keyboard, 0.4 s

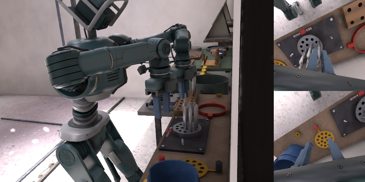R 56 341 831, 1 100 0, 59 0 81, 44. L 168 381 1101, 0 100 1, 83 -1 55, 11. Base. Camera 540, -3 30 95, 100 8 0

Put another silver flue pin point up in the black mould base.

L> a3 f2 s8 x11
